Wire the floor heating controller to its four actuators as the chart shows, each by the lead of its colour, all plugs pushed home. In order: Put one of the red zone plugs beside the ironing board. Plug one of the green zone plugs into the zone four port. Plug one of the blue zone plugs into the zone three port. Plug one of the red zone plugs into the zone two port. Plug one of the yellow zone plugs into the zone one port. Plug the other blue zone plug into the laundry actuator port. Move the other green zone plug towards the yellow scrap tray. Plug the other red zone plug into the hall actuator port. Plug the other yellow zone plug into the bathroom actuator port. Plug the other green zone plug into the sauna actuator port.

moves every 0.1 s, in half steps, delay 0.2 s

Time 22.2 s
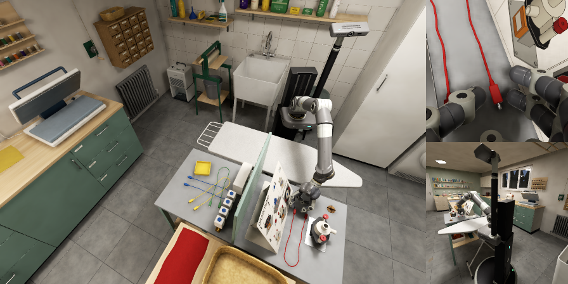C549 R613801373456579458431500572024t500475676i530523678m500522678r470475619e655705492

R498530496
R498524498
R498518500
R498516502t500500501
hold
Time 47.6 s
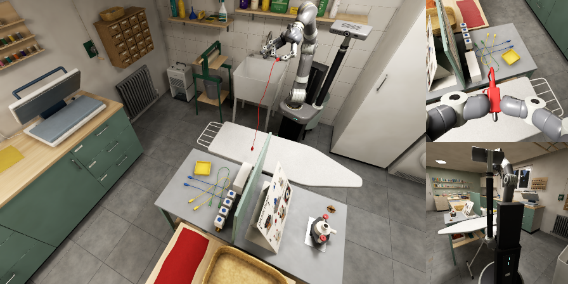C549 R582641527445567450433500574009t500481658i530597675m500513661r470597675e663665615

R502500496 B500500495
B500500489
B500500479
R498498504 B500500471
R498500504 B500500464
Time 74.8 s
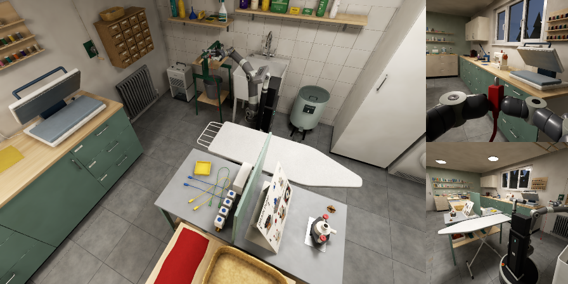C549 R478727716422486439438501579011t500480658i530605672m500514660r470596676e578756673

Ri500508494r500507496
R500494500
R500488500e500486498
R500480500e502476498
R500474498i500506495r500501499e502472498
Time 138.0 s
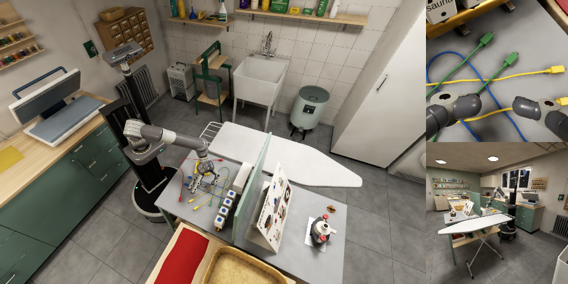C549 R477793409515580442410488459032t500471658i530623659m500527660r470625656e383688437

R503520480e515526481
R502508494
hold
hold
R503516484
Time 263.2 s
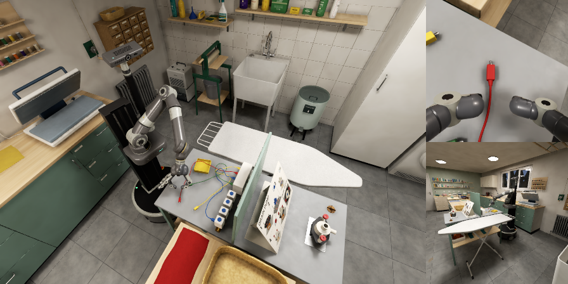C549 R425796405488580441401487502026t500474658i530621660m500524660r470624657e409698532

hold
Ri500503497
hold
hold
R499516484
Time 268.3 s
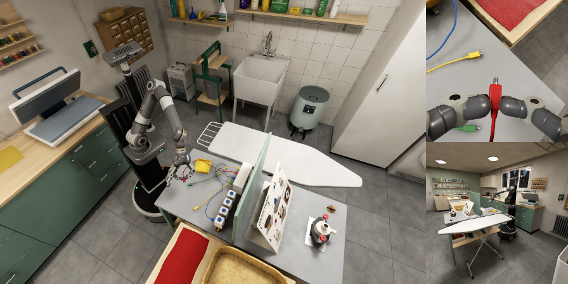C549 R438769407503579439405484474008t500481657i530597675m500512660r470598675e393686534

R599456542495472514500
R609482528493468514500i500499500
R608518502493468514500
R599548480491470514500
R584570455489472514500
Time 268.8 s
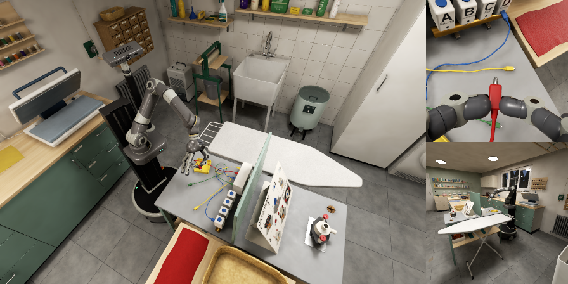C549 R466755420512577438419471448007t500481657i530595676m500512660r470595676e391687537

R562580440487472514500
R535578423486470511500
R509570408484468511500
R484556397481470513500
R470546393479472513500
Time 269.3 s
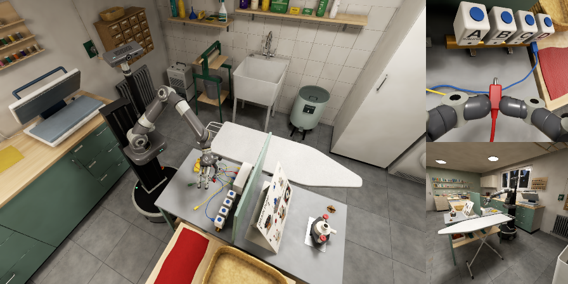C549 R483772407517573434438455435007t500482657i530595676m500512660r470595676e410694525

R464538393478472511500
R468536397478472511500
R493542418482480507500
R518550443488488504500
R531546469494492502500
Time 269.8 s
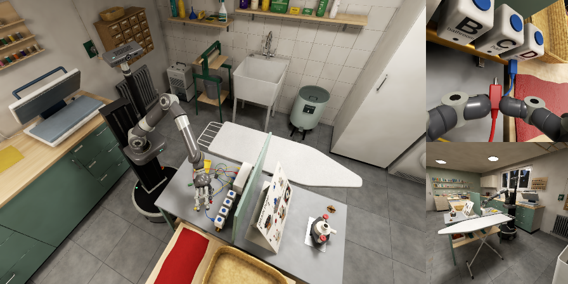C549 R477786375527561426466434433007t500482657i530595676m500512660r470595676e417694504

R527532485
R512516494
Rt500513493i500499500m500480488r500499501
Rt500509495i500497501m500485492r500497501
Rt500506497m500490495
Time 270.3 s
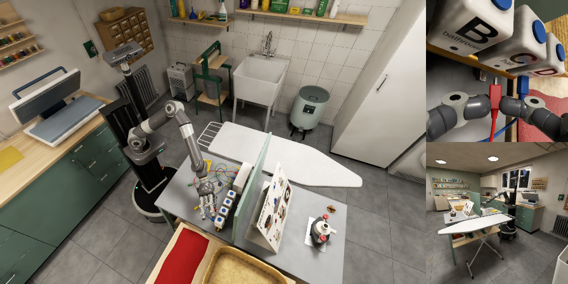C549 R483795369529559425470431434007t500482657i530595676m500512660r470595676e425702496

R502500498i500499501r500499501
R508500494498504498500i500501500r500501500
R516500491496506498500
R518500493t500507496m500488493r500501499
R512498494m500489494
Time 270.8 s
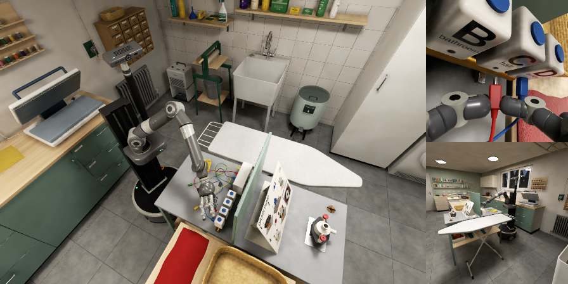C549 R485795368529558424468431435008t500481657i530593677m500513660r470593677e426704497

R506498496500500498500t500507497
R506500498
Ri500501499
Rt500508496m500487493
R502500498t500509495m500485491
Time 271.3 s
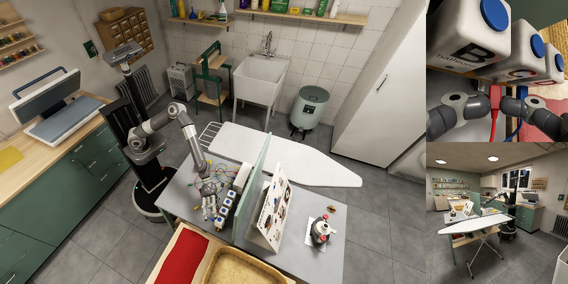C549 R487795367528557423467431436008t500481657i530593677m500513660r470594676e428707497

Rt500511494m500482490
Rt500513493m500479488
R504500496t500514492m500478486
R506500496
R508500494
R512500492
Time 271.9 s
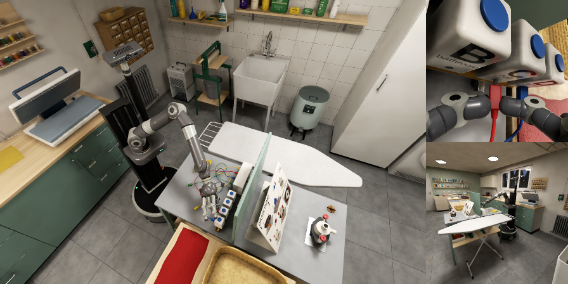C549 R487795367528557423467431436007t500482657i530594676m500512660r470594676e428707497

R516500491
R518500489
R518500489
R514500491
R514500491
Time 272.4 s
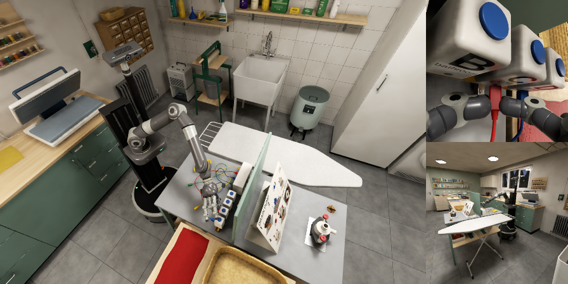C549 R489795366528557423467431436007t500482656i530594676m500512659r470594676e429708496

hold
R508500494
R502500498
hold
hold
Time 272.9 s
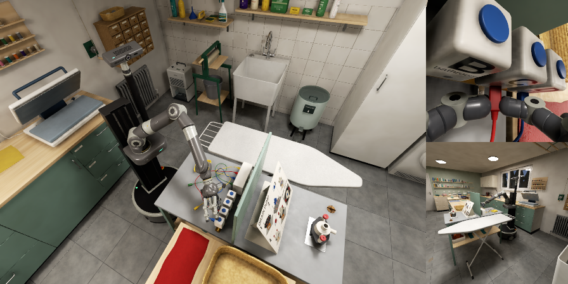C549 R489795366528557423467431436007t500482656i530594676m500512659r470594676e429708496

Rt500510495m500482490
Rt500504498m500493497
Rt500499500m500500501
Rt500498500m500502500
R502500496t500497500m500503500
Rt500496500m500504499
Rt500492502i500514493m500510500r500514493
R500498500t500493501i500520489m500508500r500520489
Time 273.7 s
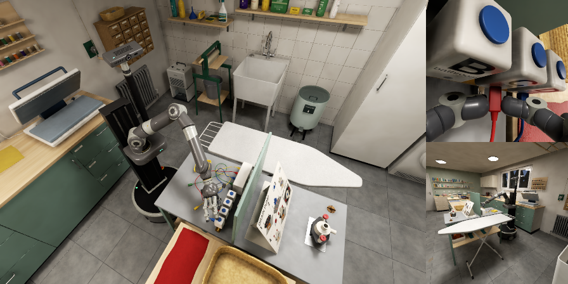C549 R489795366529557423467431436012t500479657i530594676m500515660r470594676e429708496

Rt500497501
Rt500501500i500517488r500515489
Rr500512491
Ri500509493
Ri500505496r500506496
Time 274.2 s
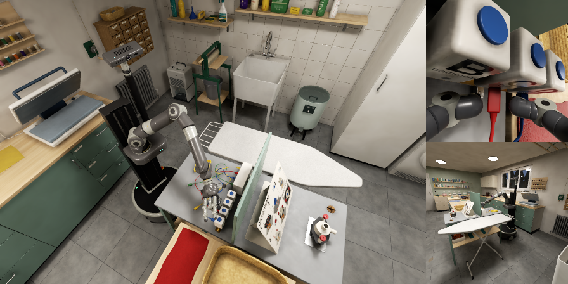C549 R489795366528557423467431436027t500473658i530613666m500523660r470612666e429708496

hold
R500498502r500501499
R495482516502502500500
R493466528504510498500r500502498
R489462532510528494500e500508544
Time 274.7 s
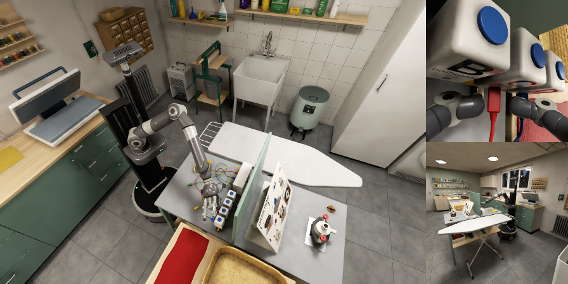C549 R490795366528557423467431436026t500474658i530624657m500523660r470623658e429708496

R489466528518546489500r500504496e513528540
R487466526521560485500e519540531
R483468525519564483500e523544517
R477472525517566481500
R471476523515568479500
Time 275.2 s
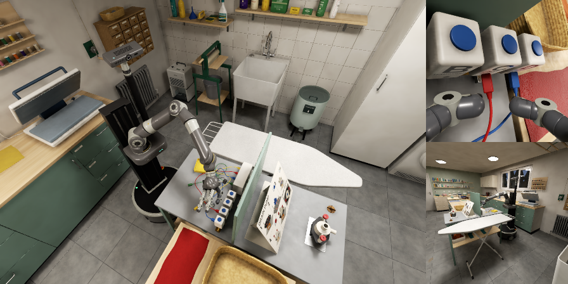C549 R486785374509565425442442443026t500474658i530624657m500523660r470622659e429711506

R465482521511568480500
R463490519507568480500
R461500519505568480500
R457508516503568482500
R460518513501568482500
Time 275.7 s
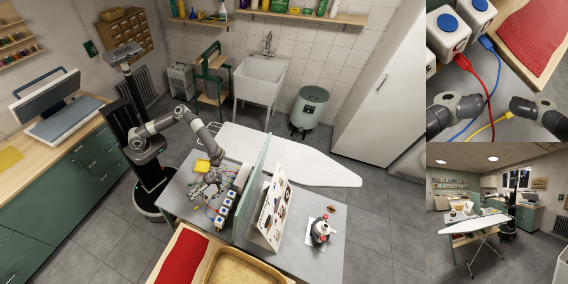C549 R477779381480575437408464486026t500474658i530624657m500523660r470622659e434721505

R462526511499570484500
R466534507497570486500
R470538499494568488500
R474540495496566492500
R478542493496560494500
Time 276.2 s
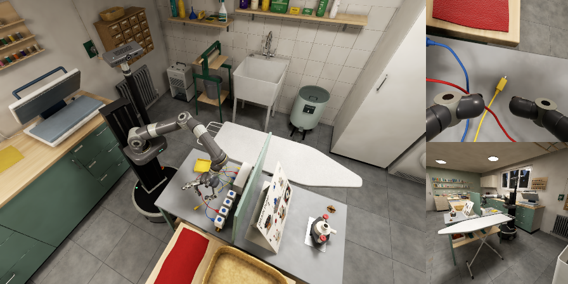C549 R466784385458580457414481547026t500474658i530624657m500523660r470622659e439731496

R482542491496544496500
R486536493498528498500
R492520496500514498500
R496506498
hold
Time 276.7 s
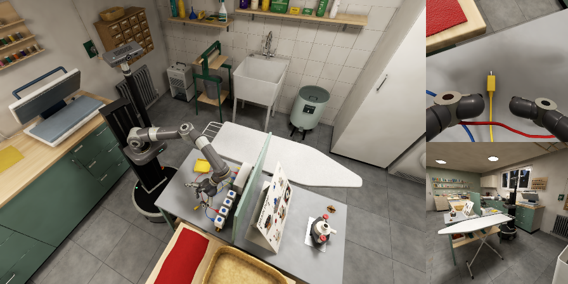C549 R461795384446581476444488582026t500474658i530624657m500523660r470622659e441741482

hold
R488522494
R478542487500498500500
R480548487500496500500
R484544491
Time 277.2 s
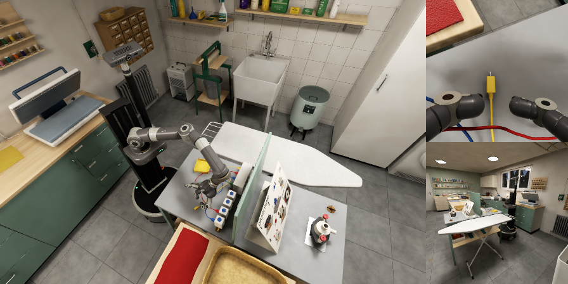C549 R459798383447581477446488583026t500474658i530624657m500523660r470622659e442742481

R486540493500498500500
R490536494
R496530498
R498522498
R498512500
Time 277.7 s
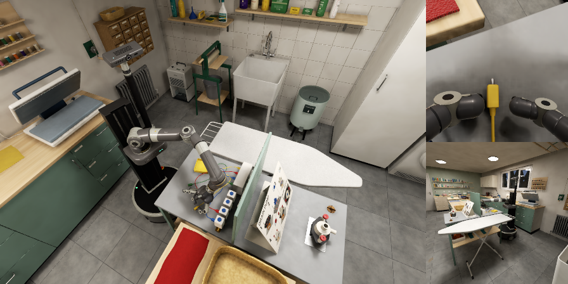C549 R455810381447581476444487582026t500474658i530624657m500523660r470622659e443747482

Rt500499501
hold
hold
Rt500504501m500496500r500503497
hold
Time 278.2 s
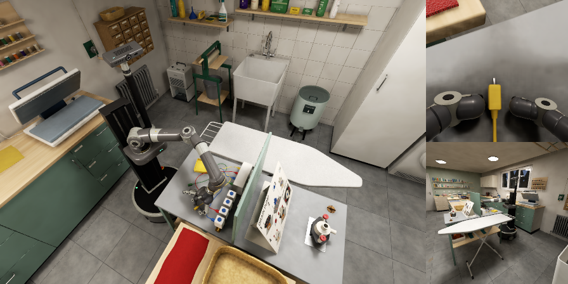C549 R455812380447581475444488582025t500475657i530624657m500523660r470622659e443749483

Rm500496500
Rt500503501m500496500
Rm500496501
Rt500502501m500496501
Rt500503501m500495500
Rt500503501m500495500
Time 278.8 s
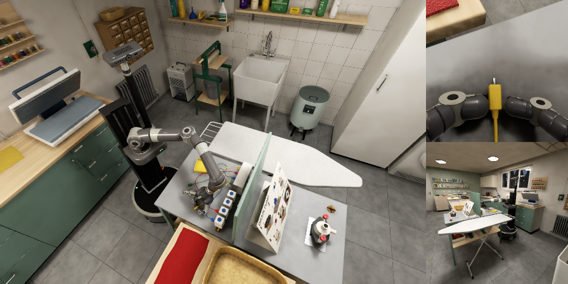C549 R455812380447581476444488582015t500479657i530624657m500518660r470621660e443749483

Rt500499500m500499499
Rt500501499i500498502m500495497r500502498
Rt500503499i500493506m500492496r500498502
R500504500t500504499r500494505
Ri500492506r500492507
R500502500i500492506r500491507
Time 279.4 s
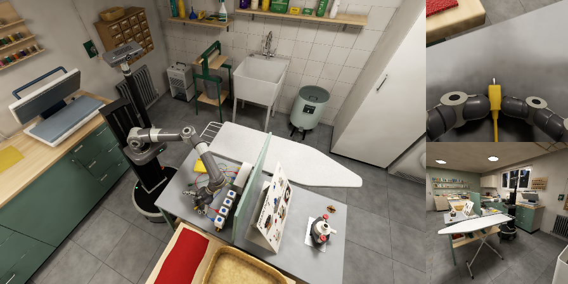C549 R455812380447581476444488582010t500481657i530622659m500514660r470620661e443749483

Ri500492506r500491507
Ri500492505r500491506
R500496498i500492505
R500490498i500492505r500492506
R500478500i500492505m500493497r500492505
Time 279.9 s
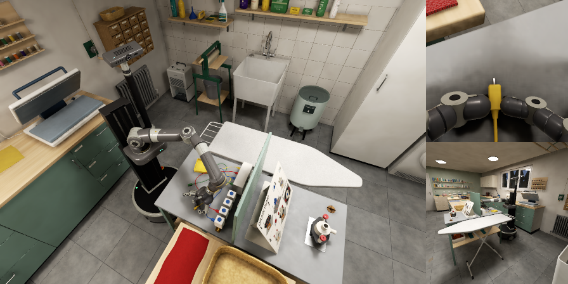C549 R455812381447581477444487582009t500481657i530610668m500514660r470616664e443749482

R500466500i500493504r500492505
R500456500t500503499i500496502m500494497r500498501
R500454500t500502499i500501499m500496498r500507495
R500466500i500505497r500512492
R500484500i500507496r500512492
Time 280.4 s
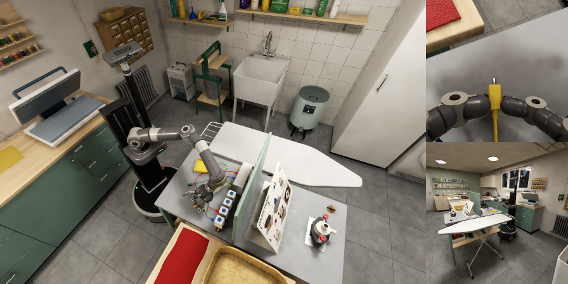C549 R455804380447581476444488582009t500481657i530599675m500514660r470601674e442745482

Ri500507496r500510493
hold
hold
R502478504500496500500t500504499i500502498m500493497r500505496
R506458508500488500500t500506498i500498501m500490495r500503498
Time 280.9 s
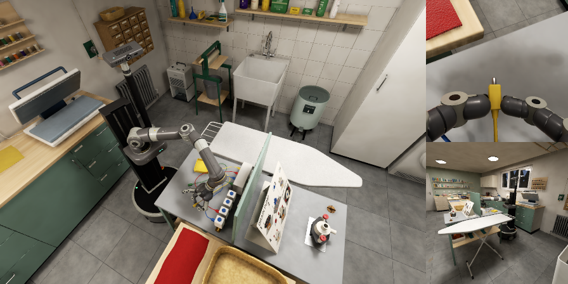C549 R455800380447581476444488582010t500481657i530607670m500514660r470611668e442742482

R508452512500468502500t500507497i500494503m500488494r500500499
R511460514502446504500i500492505r500498501
R517462517502434506500t500507496i500492504m500487493r500497502e484458595
R521464519502428508500t500509496i500493503m500485492r500492505e479454591
R527470519502428512500t500510494i500495502m500483490
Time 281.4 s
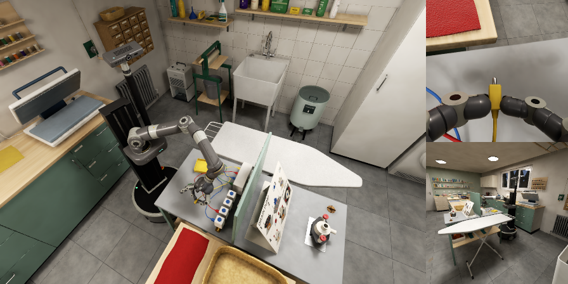C549 R458790383455581462422485561008t500481658i530602673m500513660r470610668e440734493

R533476519501428516500t500512494m500481489r500495503
R537482517499430520500t500513493i500498501m500479487r500496502
R539488515497430520500t500514492m500477486
R542494510495430522500r500497501
R540498503491432526500m500478486r500497501
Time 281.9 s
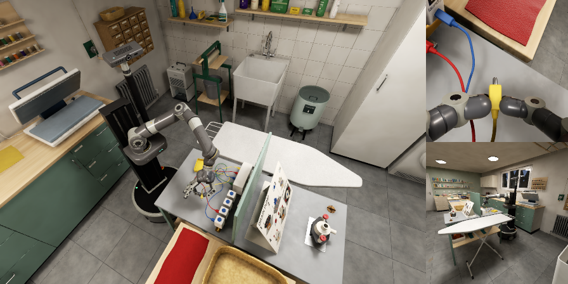C549 R465784387476577441404473504008t500482657i530596675m500513660r470603673e433721512

R540506499487434526500r500497501
R538512497483434525500r500496502
R534516493479434525500
R532520491475438523500
R536528487477448517500
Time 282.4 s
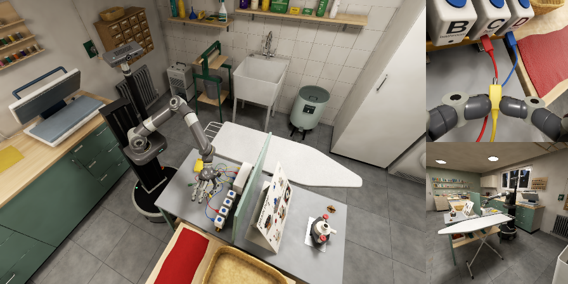C549 R477784387502568427429449451007t500482657i530595676m500512660r470598675e426712519

R539536483482462511500
R535540481490480504500
R529538485
R516522491
R504506496t500513493i500499501m500480488r500498500
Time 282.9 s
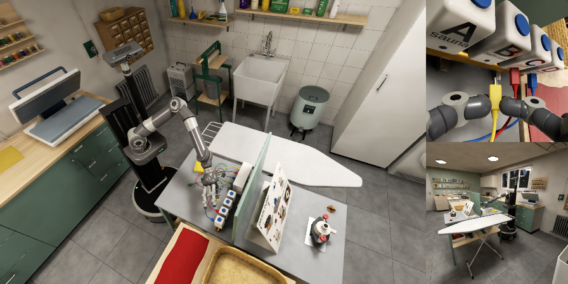C549 R488793383524556421462431439007t500482657i530595676m500512660r470596676e427711516

Rt500512494m500482490
Rt500508495i500497502m500487493r500496501
R502502498500498500500t500507496i500498501m500490495r500498501
R510502496500496504500i500499500r500500501
R516502493502494506500i500501499r500501500
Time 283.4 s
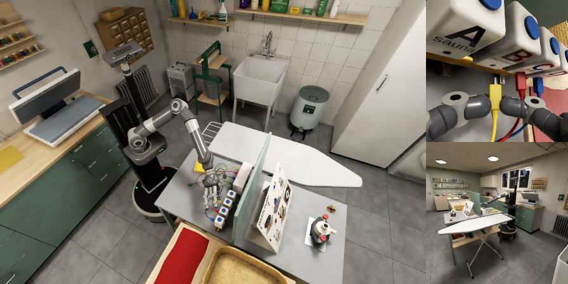C549 R490795382525556421462431439008t500482658i530593677m500513660r470593677e429713514

R516500493
R510498492
R510500496
R508500498r500501499
R504500498i500501500m500488494
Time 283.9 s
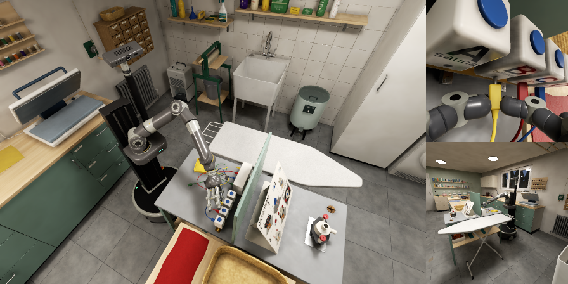C549 R493795380525558422465430437008t500482658i530594677m500513660r470593677e429713511

Rt500509495m500486492r500502499
Rt500510495m500484491
Rt500512493m500482489r500501500
Rt500514492m500479487
R504500498m500478487
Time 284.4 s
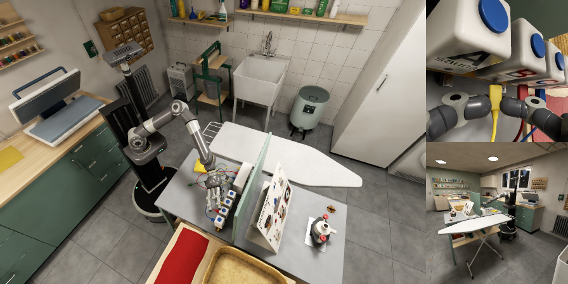C549 R494795380525558422465430437008t500482657i530595676m500513660r470595676e430714510

R506500496m500478487
R508500494
R512502492
R516502491
R518500489
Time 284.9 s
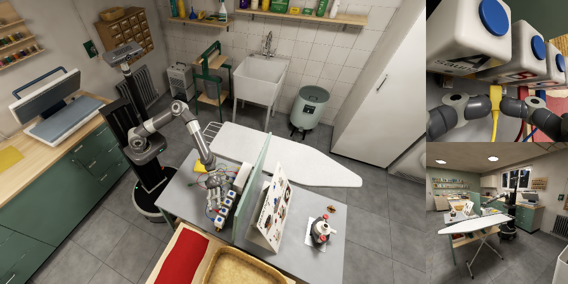C549 R494795380525558422465431437007t500482657i530595676m500513659r470595676e430714510

R518500489
R514502491
hold
hold
R508500494
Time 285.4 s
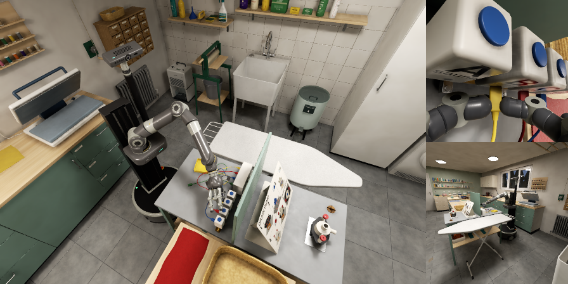C549 R496795379525558422465430437007t500482657i530595676m500513659r470595676e431715509

R502500498
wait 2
Rt500511494m500482490
Rt500504498m500493497
R502500496t500499500m500500501
Rt500498500m500502500
Rt500497500m500503500
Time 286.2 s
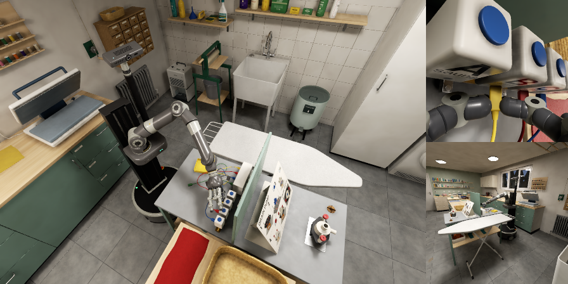C549 R496795379526558422465430437007t500482657i530595676m500513659r470595676e430715509

Rt500496500m500504499
Rt500492502i500514492m500510500r500514492
Rt500493501i500519489m500508501r500517491
Rt500497501i500520488m500505501r500517490
Ri500517488r500515490
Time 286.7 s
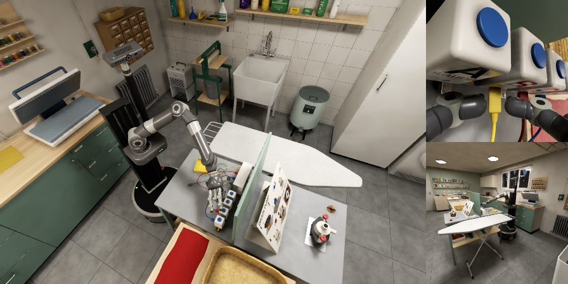C549 R496795379526558422465430437022t500475658i530601673m500521660r470601673e431715509

Rt500501500i500512491r500513490
Rr500510492
Ri500504497
hold
R500498502r500502499
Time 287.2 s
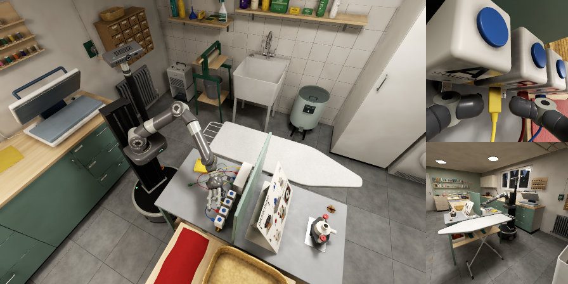C549 R496795379526558422465430437026t500474658i530624658m500523660r470623659e431715509

R497482516502502500500
R493464530504508498500i500502498
R485454537510528492500
R477452539518548489500
R466456541521560485500
R455460538519564481500
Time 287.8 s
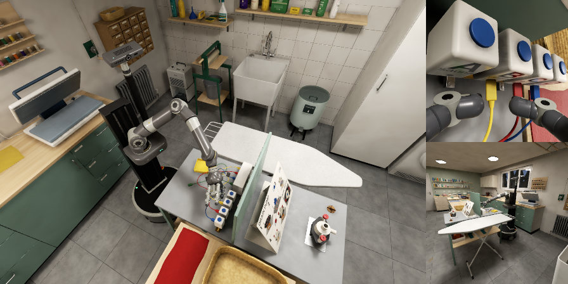C549 R494789385520560423457434438026t500474658i530623659m500523660r470624658e428713515

R448468540517566481500e506518512
R444478542515568481500e506516506
R444488546511568480500
R446498552507568480500
R448508554505570480500
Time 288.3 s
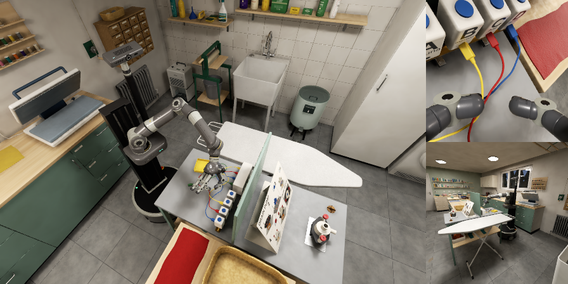C549 R481779396488572432417456467026t500474658i530623659m500523660r470623658e429718521

R450516554503570482500
R450524552501570484500
R452532550499570486500
R454542546496572488500
R454548540494570488500
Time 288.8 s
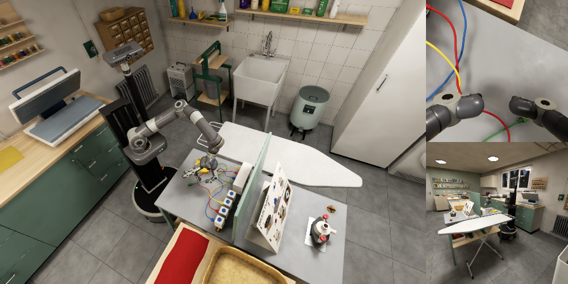C549 R466782412465579450407475526026t500474658i530623659m500523660r470623658e431726525

R455550534494566492500
R457548530496562494500
R465544523498546496500
R473536517500528498500
R484520511500512500500
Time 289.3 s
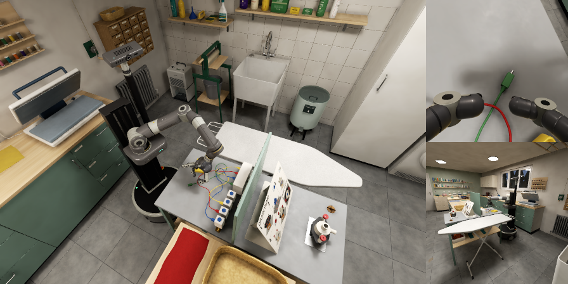C549 R453794423449582473439487578026t500474658i530623659m500523660r470623658e435737525

hold
hold
hold
R486514491
R473530485
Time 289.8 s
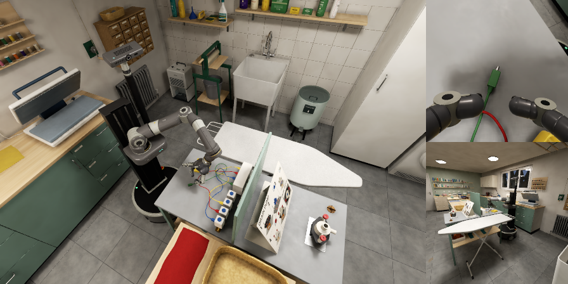C549 R450799426447582479449488585026t500474658i530623659m500523660r470623658e435740525

R471538485
R476536487
R484534491
R488532494
R494526498
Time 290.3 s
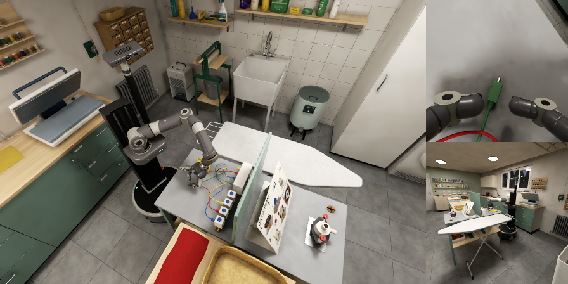C549 R444805423447582480449488585026t500474658i530623659m500523660r470623658e436745525

R498520500
R498510500
R498506500
hold
hold
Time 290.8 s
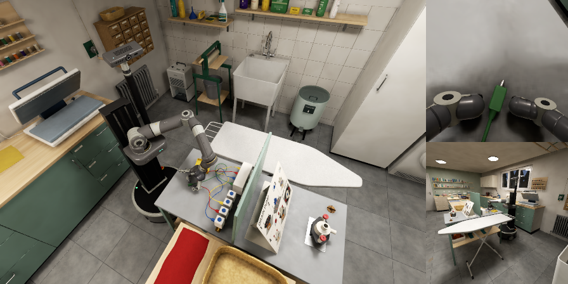C549 R442812422447582479449489585025t500474657i530623659m500523660r470623658e437749525

Rt500504501i500502498m500495500
hold
Rm500495500
Rt500503501m500495500
Rm500495500
Rt500502501m500495500
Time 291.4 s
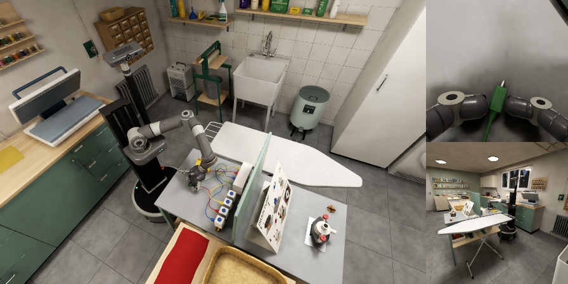C549 R442812422447582479449489585017t500478657i530622660m500518660r470623658e437749526

Rt500498501m500499499
Rt500500499i500501499m500497498r500499500
Rt500502499i500497503m500494496r500495504
Ri500493506r500492507
Rt500503500i500491507m500494498r500492507
